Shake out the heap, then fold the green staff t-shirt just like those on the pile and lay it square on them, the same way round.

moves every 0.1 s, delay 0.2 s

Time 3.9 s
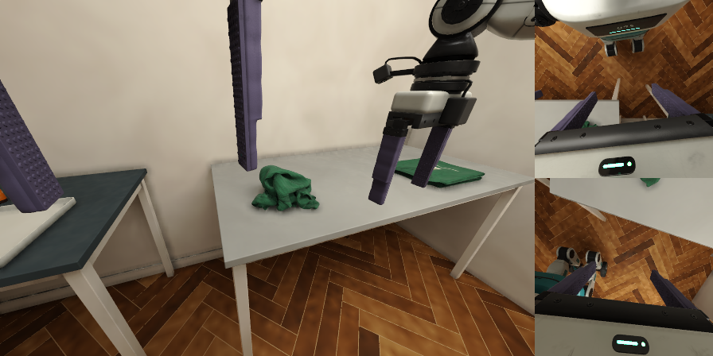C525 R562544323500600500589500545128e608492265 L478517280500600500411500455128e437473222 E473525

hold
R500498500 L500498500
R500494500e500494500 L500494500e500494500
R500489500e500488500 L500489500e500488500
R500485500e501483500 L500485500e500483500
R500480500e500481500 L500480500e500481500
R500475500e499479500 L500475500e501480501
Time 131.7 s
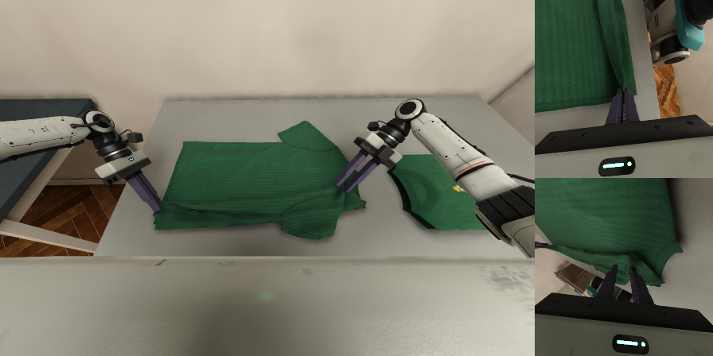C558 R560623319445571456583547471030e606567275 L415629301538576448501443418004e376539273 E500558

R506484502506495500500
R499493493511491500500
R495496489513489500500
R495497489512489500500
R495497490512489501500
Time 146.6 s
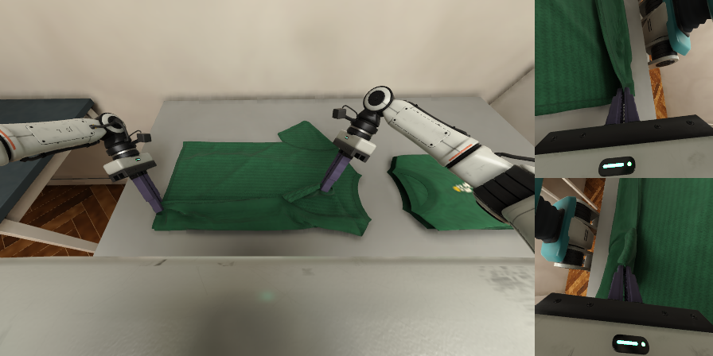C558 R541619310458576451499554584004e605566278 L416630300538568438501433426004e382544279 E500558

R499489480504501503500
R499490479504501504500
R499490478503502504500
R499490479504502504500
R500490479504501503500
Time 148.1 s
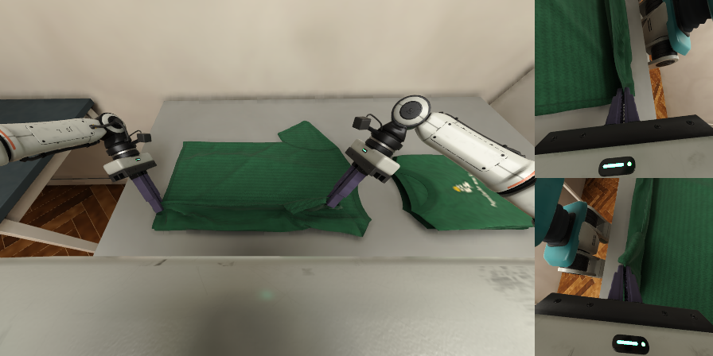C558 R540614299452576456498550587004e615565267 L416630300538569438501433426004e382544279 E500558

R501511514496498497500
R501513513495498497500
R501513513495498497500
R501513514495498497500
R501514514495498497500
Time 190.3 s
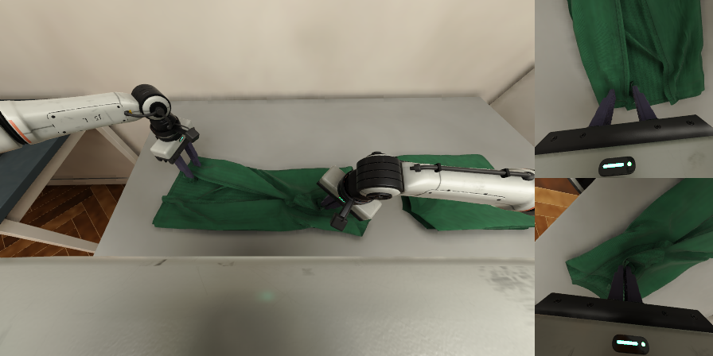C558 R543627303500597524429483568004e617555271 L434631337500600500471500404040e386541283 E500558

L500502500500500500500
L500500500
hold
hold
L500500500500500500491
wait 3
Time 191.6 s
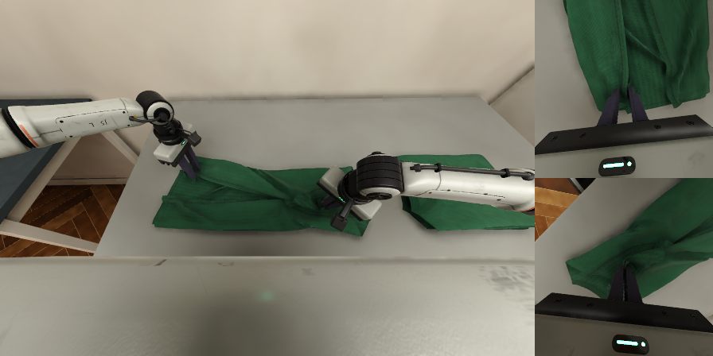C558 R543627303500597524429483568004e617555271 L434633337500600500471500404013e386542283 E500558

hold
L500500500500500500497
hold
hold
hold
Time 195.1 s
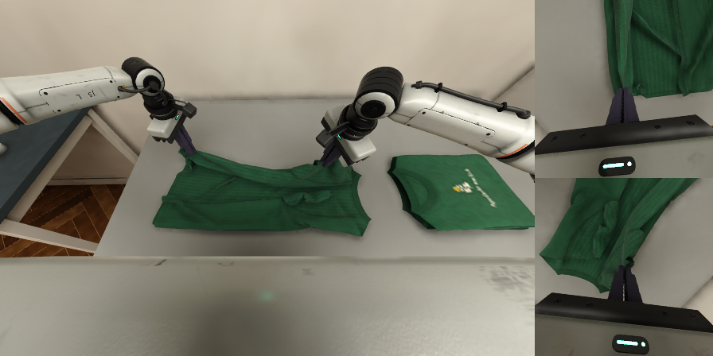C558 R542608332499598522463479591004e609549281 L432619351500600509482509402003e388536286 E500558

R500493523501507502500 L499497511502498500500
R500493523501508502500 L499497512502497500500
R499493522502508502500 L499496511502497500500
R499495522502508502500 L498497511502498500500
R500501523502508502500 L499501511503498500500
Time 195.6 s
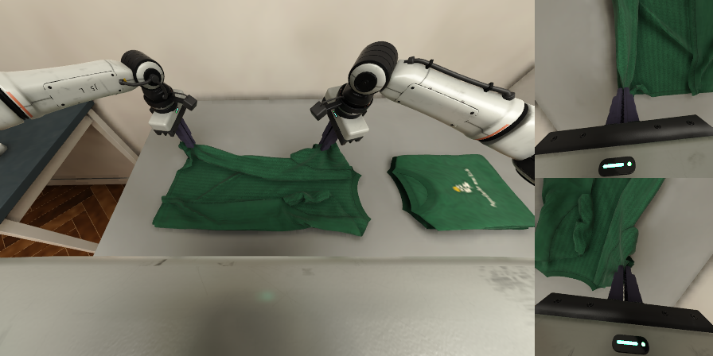C558 R542604344499597524477477595004e604548286 L432617357500599512487512402003e390536287 E500558

R500507523502507502500e491501506 L499505511502498499500
R499510522502507502500e491501506 L499506511502498499500
R499510523502508502500 L499506512502497500500
R499510523502508502500 L499506511502497500500
R500510522502508502500 L499506511502498500500
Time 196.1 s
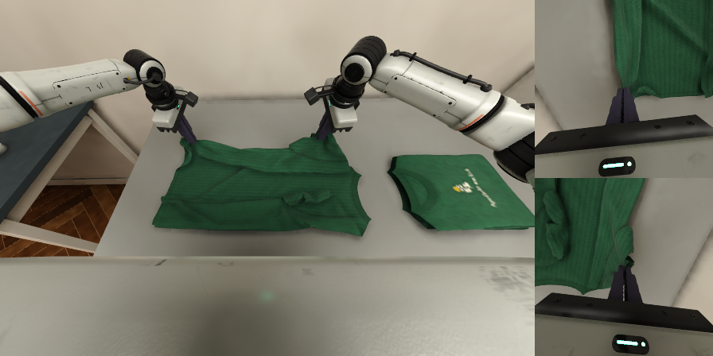C558 R542607357499596526492474596004e598549290 L431619363500599516491516402003e393537289 E500558

R500510522502508503500 L499505512503498500500
R499510522503508503500 L499505512503498500500
R499510523503508502500 L499506511502498499500
R499510522502508502500 L499507510502498499500
R500513521503509503500 L500508510502497500500
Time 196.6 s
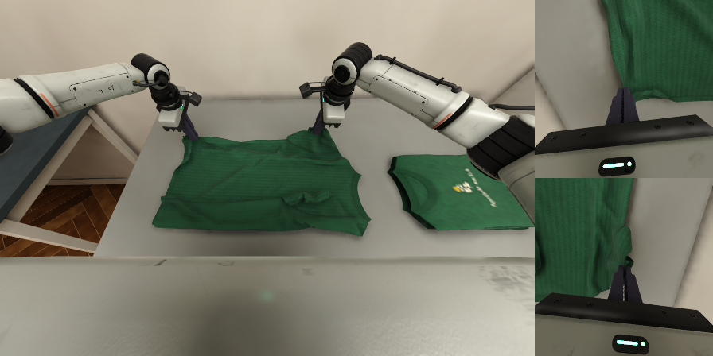C558 R542613370499595530508470595004e591551293 L430622369500598520495520402003e396539291 E500558

R500516519503509503500 L500509510502497500500
R500518519503508503500 L499510509502498500500
R499518519504508503500 L499510509502498499500
R499518518504509503500 L499509509502498499500
R500516517503508503500 L500509508502498500500
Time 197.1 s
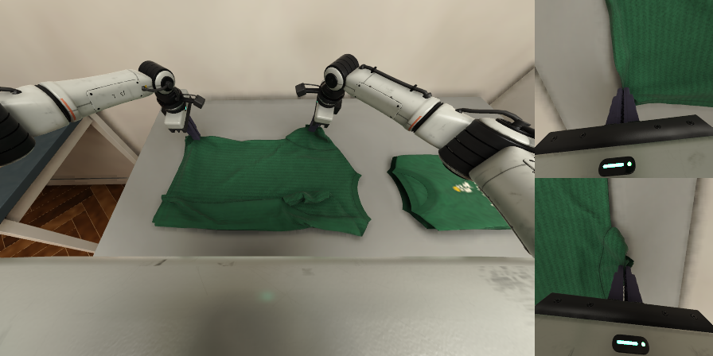C558 R542622381499594535524467591004e584555295 L430627375499597523500523403003e400543293 E500558

R500509511502505502500
L500502501
hold
hold
R500501500
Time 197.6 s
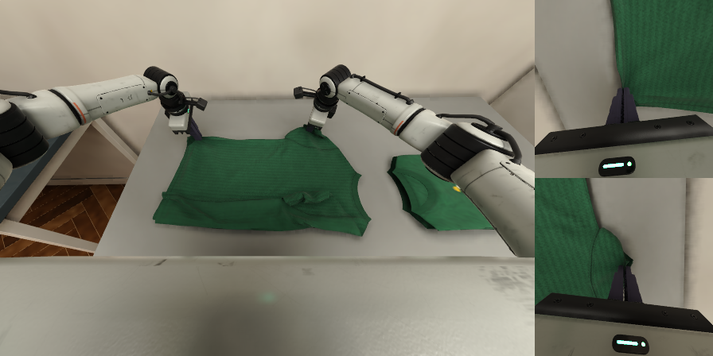C558 R541626385499593538533465588004e580557295 L430630377499597525501525403003e402544294 E500558

hold
hold
hold
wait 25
R498499499500499500500 L494499500499500499500
R496498498500498499500 L489498499
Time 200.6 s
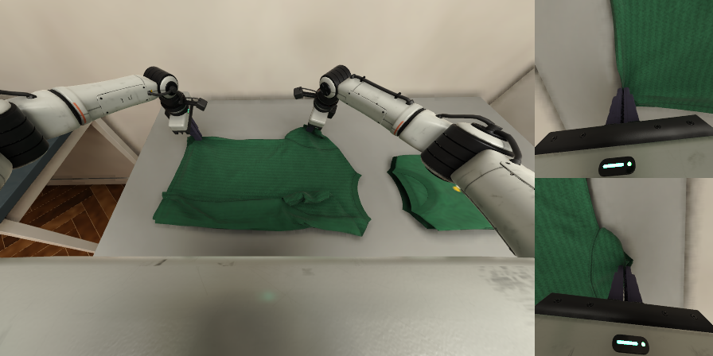C558 R541627385499593537532465588004e580557295 L430630377499597525501525403003e402544294 E500558

R495498497 L488499498
R495497497500499499500 L489499498
R497494493501498499500 L493496497501499500500
R499490489502498499500 L497494494502499500500
R500490487502498499500 L499493493502500500500
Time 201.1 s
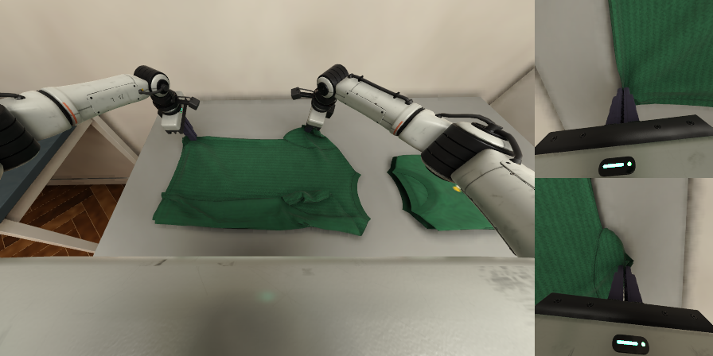C558 R539625383500592538529464589004e581557295 L425628376500597524502524403003e398543292 E500558

R500490487502498500500 L499493493502500500500
R500490487502498500500e516496495 L500494493502500500500
R500489487502498499500e515494495 L500494493502500500500
R500488488502498499500 L499494493502500500500
R499489488502498499500 L500494493503500500500
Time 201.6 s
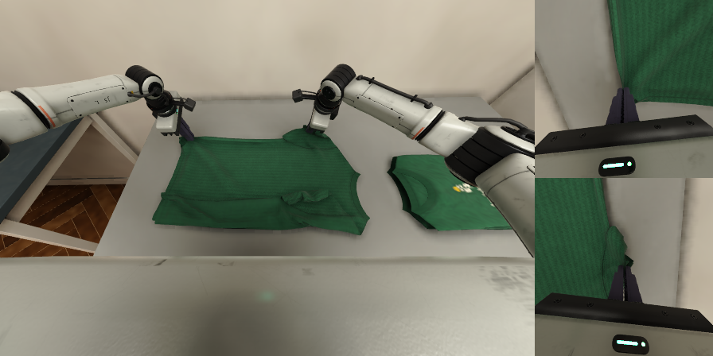C558 R539619376499591542525459588004e590556292 L424625372500596528502528404003e391541288 E500558

R500492486502498499500 L499495492503500500500
R500494484503498499500 L500496491503500500500
R500495483503497499500 L500497491503500500500
R500495483502497499500 L500497491503500500500
R500495483502498499500 L500497491504500500500
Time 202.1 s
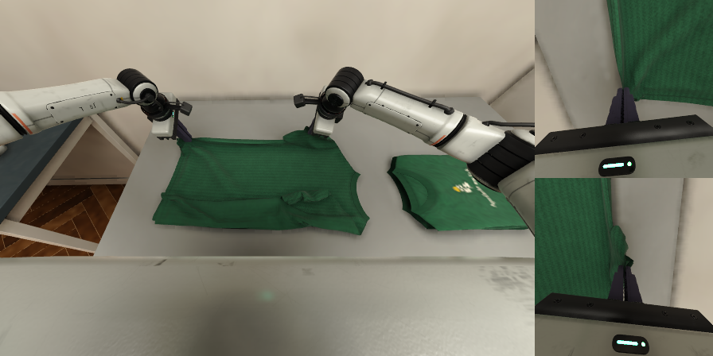C558 R539614368499588547520454587004e597555288 L424622367500594534502534406003e385540283 E500558

R500495483502498498500 L500497491504500500500
R500494483503498498500 L499496491503500500500
R500494483503498499500 L500496491503500500500e492495492
R500495483502498499500 L500497491504500500500
R500495484502497499500 L500497491504500500500
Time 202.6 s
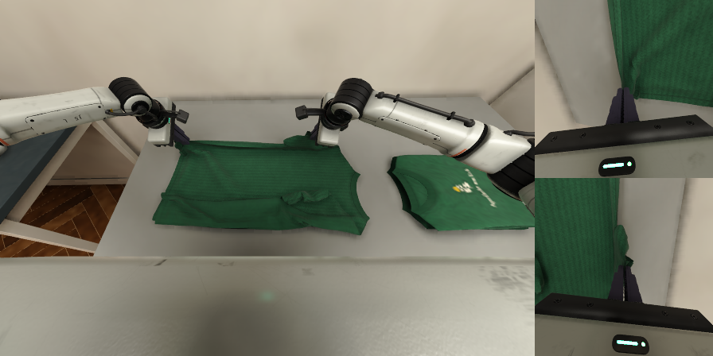C558 R539611358499586551515449585004e603555284 L424620362500592540502540408003e380538278 E500558

R499500482503498499500 L500500490504500500500
R500505481503498499500 L500503489504500500500
R500507481503498499500 L500504489504500500500
R500507481504498498500 L500503489504500500500
R499508480504498498500 L500504489505500500500
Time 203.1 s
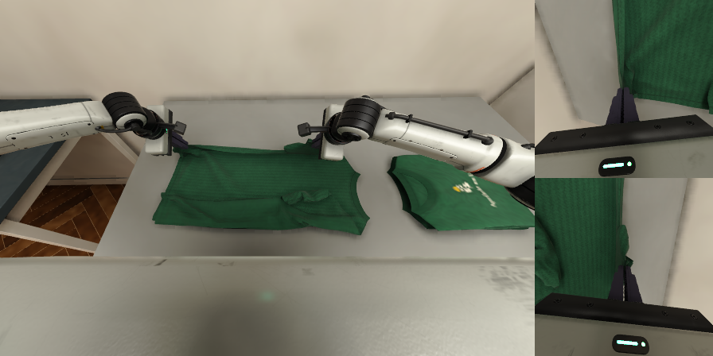C558 R539612348499583556510445583004e608557279 L424621357500588548501547412003e375539272 E500558

R500507480503498499500 L500504489505500500500
R500507480503498499500 L500504488504499500500
R500507481503498499500e505503493 L500504489504500500500
R500510484503498498500e504503494 L499505490505500500500
R500511487 L500506491505500500500
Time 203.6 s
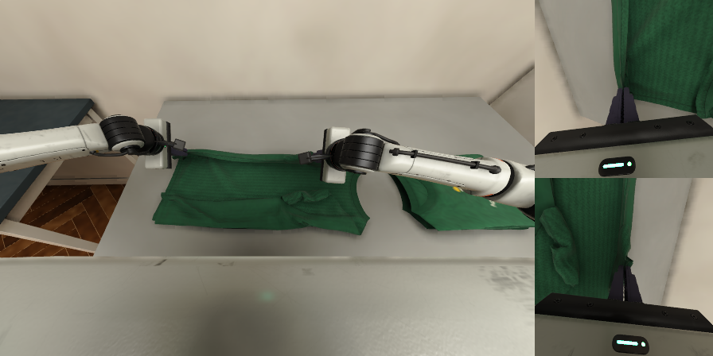C558 R538616337499579561506439579004e611560275 L424622350499584555502555416003e372541266 E500558

R500512487502499499500 L500507492505500500500
R500512487503498498500 L500508492504500500500
R500512487503498498500 L500507492504500500500
R500512487502498499500 L500507491505500500500
R500512488502498499500 L500507491505500500500
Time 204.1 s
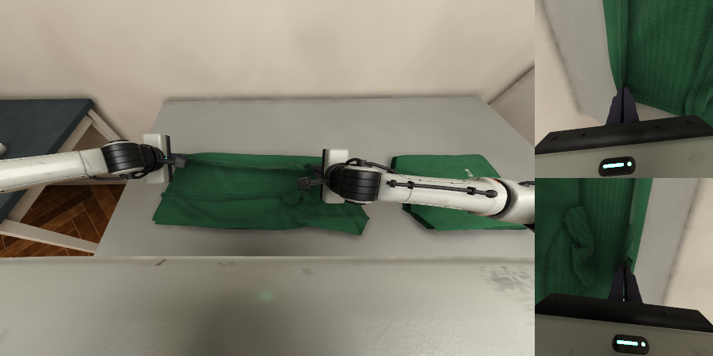C558 R538622330499576565502435576004e612564271 L424627346499578562502562422003e370544262 E500558

R500511488502498499500 L500506492504500500500
R500506493
L500501499
hold
hold
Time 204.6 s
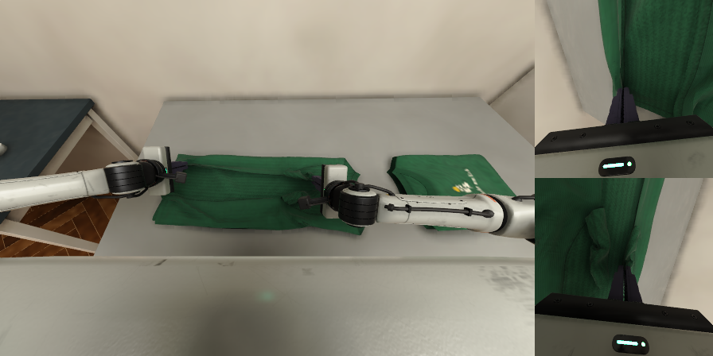C558 R538627325498574567499433574004e613566268 L424629342500575566502566425003e369546259 E500558

R500500500
hold
L500500500501500500500
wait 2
R500501497501500499500 L499502498500500501500
R501502495 L500503497
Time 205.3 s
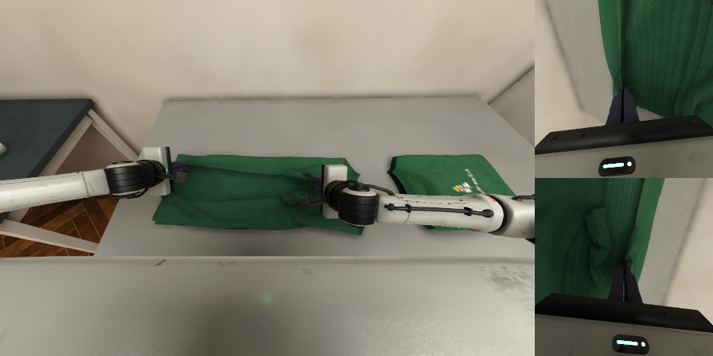C558 R538627325498575567499433575004e613566268 L424629342500574567502567426003e369546259 E500558

R501503494 L505503497501500500500e500515493
R501503494 L503503497e499528482
L496503497e499524481
R500501498 L495501499501500501500e499510490
L499499501e500503498
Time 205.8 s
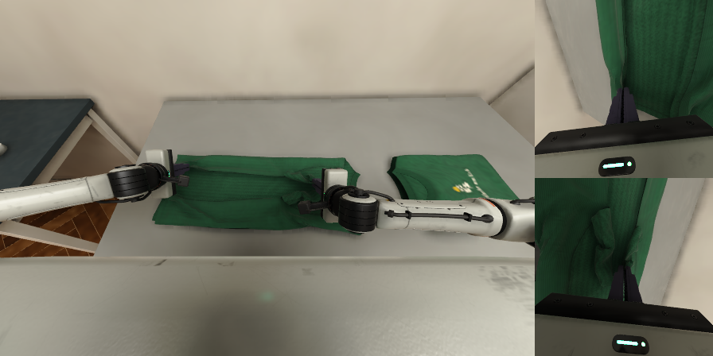C558 R539628323499574567498433574004e613567267 L425631341499574567501567426003e368554254 E500558

R500500500
hold
hold
hold
R500500500500501500526 L500500500500500500527
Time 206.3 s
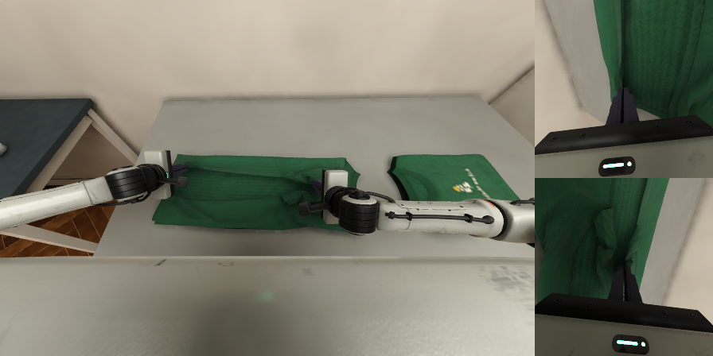C558 R539628322499574567499433574004e613567267 L424630341498574568501568426003e368555253 E500558

hold
hold
hold
hold
hold
R500499499 L500499499
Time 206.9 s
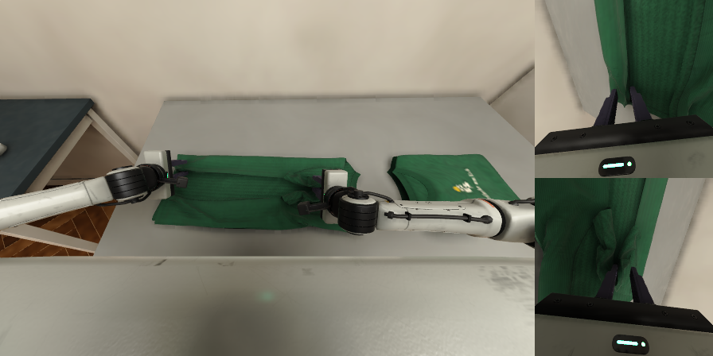C558 R539628322499574567499433574030e613567267 L424630341498574568501568426030e368555253 E500558

R500491493 L500491493
R500481487 L501481487
R501476484 L500476483
R500476484500500500520 L500476484499499499521
R497481489498502501500e498494508 L498482493498495496500
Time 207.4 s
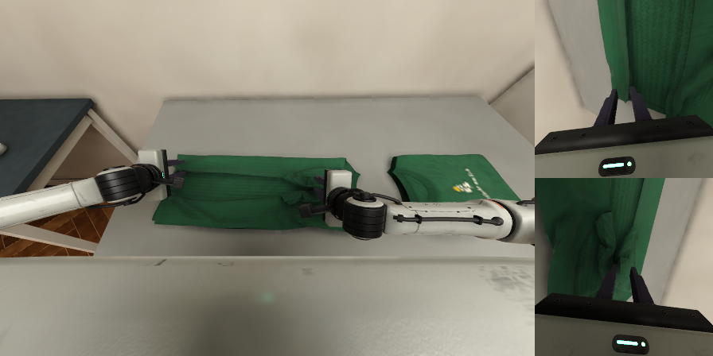C558 R539621318499574567499433574030e614566267 L424623336498574568501568426030e366551250 E500558

R494486495495504504500 L494489503496491494500
R492489499493504505500 L492492509495488492500
R492489499493505505500 L493492509495487492500
R492489499494505505500 L493492508495488492500
R492489499494505505500 L492492508495488492500
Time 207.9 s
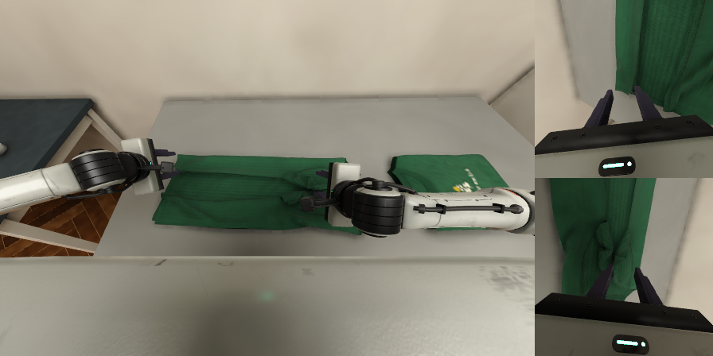C558 R536612314498580560508440579050e612564271 L421616337496579562521561424051e365548250 E500558

R492489499494505505500 L493493508494488491500
R491489499494505506500 L493492508495488491500
R491489499494504506500 L493492508495488492500
R492489498494504505500 L493492508495488492500
R492489498494505505500 L493492508495488492500
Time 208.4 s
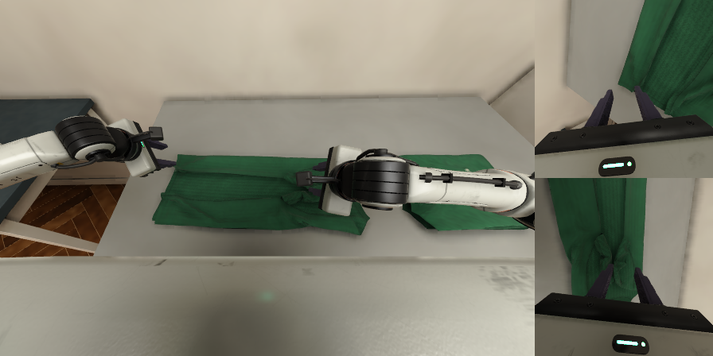C558 R531606314494586551522451584050e609562276 L417612341496585552548547426051e366547253 E500558

R491489499494505506500 L493492508495488492500
R492489499494505506500 L494491508495488492500
R492489499494504505500 L494493507495489492500
R494493499496502503500 L496495505497493495500
L498498502499497499500
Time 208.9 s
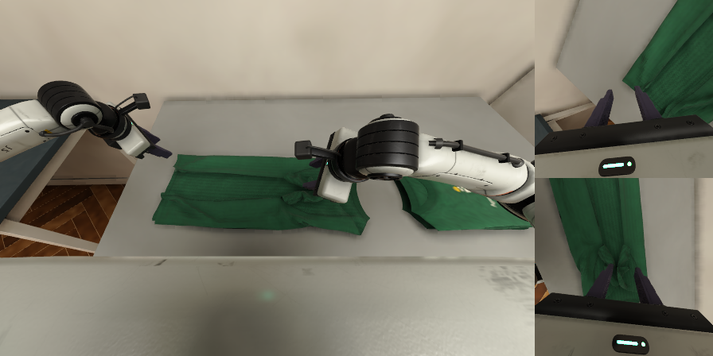C558 R526600313489590542534464587050e605561280 L414607345500590543570531436051e368546257 E500558

hold
hold
L500501500
L501501501 B500500501
R500500500 B500500503
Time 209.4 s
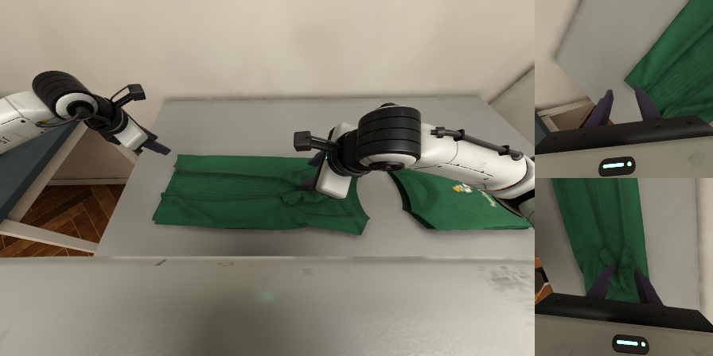C558 R526599313489591541535465587050e605561280 L413607346499591542572530437051e368547258 E500558

R498500501 L502500501500501500500 B500500505
R497500501 L503500502 B500500506
R497500501500499500500 L505500503500501500500 B500500508
R497500501 L506500504500501500500 B500500510
R497500500500499500500 L507500505500502500500 B500500513
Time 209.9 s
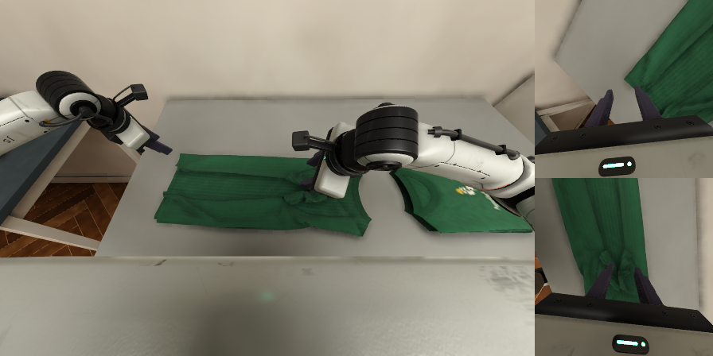C558 R525599313488591541534465587050e604561281 L415607347500591542571530436051e369547259 E500558

R497500500 L509500506500502500500 B500500514
R497500501500499500500 L511500506500502500500 B500500515
R498500501 L513500507500503500500 B500500517
R498500501 L515500509500503500500 B500500519
R497500501500499500500 L516500509500503500500 B500500520
